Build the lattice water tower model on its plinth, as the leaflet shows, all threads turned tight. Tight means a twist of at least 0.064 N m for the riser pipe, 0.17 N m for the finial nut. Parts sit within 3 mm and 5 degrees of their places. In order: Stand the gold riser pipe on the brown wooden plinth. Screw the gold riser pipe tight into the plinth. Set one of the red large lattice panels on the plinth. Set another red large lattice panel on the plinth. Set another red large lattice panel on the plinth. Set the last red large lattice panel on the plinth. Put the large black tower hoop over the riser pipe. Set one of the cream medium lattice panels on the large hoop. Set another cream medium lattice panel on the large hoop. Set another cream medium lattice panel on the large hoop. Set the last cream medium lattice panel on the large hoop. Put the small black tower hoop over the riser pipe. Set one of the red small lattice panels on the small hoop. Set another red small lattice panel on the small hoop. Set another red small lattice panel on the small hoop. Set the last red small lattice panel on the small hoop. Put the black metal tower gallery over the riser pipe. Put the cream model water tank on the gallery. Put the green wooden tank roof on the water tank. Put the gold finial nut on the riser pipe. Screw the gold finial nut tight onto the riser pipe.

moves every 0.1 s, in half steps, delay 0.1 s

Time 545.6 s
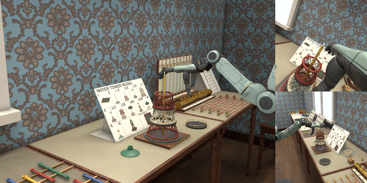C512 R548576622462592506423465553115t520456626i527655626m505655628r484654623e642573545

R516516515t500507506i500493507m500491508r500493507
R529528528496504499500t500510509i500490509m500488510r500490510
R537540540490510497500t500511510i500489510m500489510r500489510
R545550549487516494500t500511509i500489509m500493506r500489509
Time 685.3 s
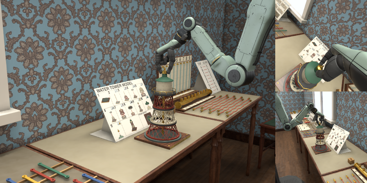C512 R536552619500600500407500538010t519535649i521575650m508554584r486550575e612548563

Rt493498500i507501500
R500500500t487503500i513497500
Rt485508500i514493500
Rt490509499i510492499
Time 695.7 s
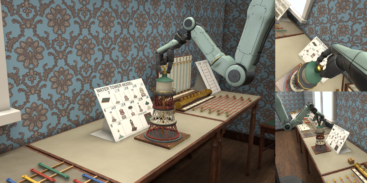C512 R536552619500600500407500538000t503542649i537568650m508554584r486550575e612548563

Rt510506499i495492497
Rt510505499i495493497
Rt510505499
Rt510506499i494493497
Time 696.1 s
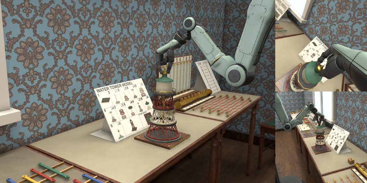C512 R536553619500600500407500538001t507542649i533568650m508554584r486550575e612548563

Rt511507498i494493497
Rt512508497i493493496
Rt512509497i494491496
Rt511510497i495490497
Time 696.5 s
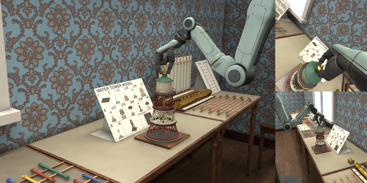C512 R536553619500600500407500538006t513538649i526573650m508554584r486550575e612548563

Rt509511497i497490497
Rt503499500i498501500
Rt501496499i500504499
Rt499495499i500504499
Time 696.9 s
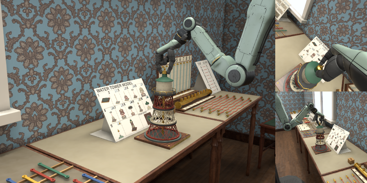C512 R536553619500600500407500538010t520536649i521575651m508554584r486550575e612548563

Rt495497500i504502500
Rt489501500i510499500
Rt485506500i514494500
Rt487509500i513492500
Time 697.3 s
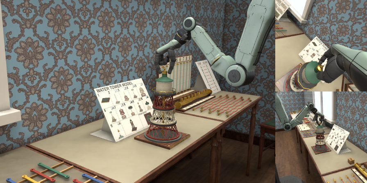C512 R536552619500600500407500538013t511533648i529577650m508554584r486550575e612548563

Rt495509500i506492500
Rt504510499i498490498
Rt509511499i493488497
Rt510507500i494492498
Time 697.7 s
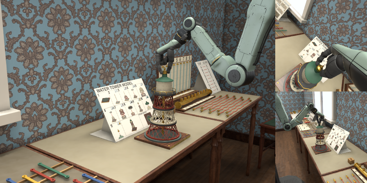C512 R536552619500600500407500538000t505543648i536567650m508554584r486550575e612548563

Rt509506500
Rt510506499i495493497
Rt510506498i494493496
Rt511506498i493493496
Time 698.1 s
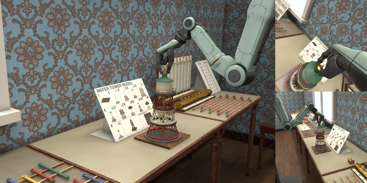C512 R536552619500600500407500538001t507542649i533569651m508554584r486550575e612548563

Rt512507497i494492496
Rt512508498i494492497
Rt511510497i495491497
Rt510511497i496490497
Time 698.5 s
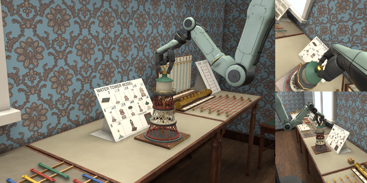C512 R536553619500600500407500538007t514537649i525573650m508554584r486550575e612548563

Rt504499500i497501500
Rt502497500i499503500
Rt501495500i500505500
Rt498497499i503503499
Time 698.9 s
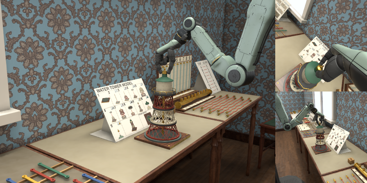C512 R536552619500600500407500538011t519535649i521575651m508554584r486550575e612548563

Rt491499500i508500500
Rt486504500i513496500
Rt485508500i513492500
Rt492509499i508492499
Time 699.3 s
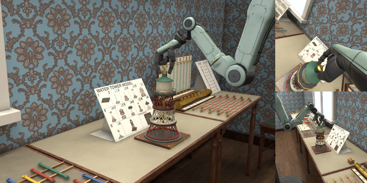C512 R536552619500600500407500538012t508534649i532576650m508554584r486550575e612548563

Rt500510500i500491499
Rt507511499i495489498
Rt510511499i494489497
Rt510506499i495492497
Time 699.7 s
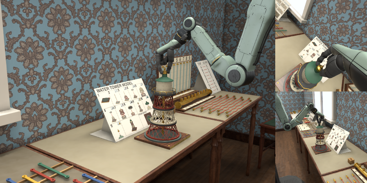C512 R536552619500600500407500538000t505544648i535567650m508554584r486550575e612548563

Ri495493497
Rt510505499i494493497
Rt511506499i494493497
Rt512507498i494493497
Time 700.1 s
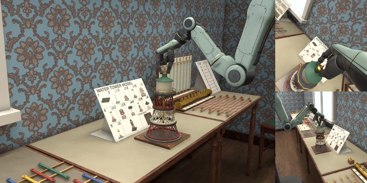C512 R536552619500600500407500538002t508540649i532569650m508554584r486550575e612548563

Rt512508497i494492496
Rt511509496i494491496
Rt510510496
Rt508511497i498490497
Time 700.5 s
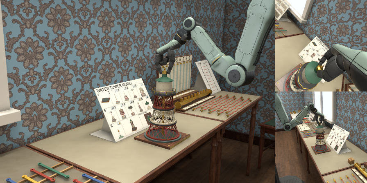C512 R536553619500600500407500538008t516537648i523573650m508554584r486550575e612548563

Rt502498500i498502500
Rt501496500i499505500
Rt499495500i501505500
Rt494498500i506502500
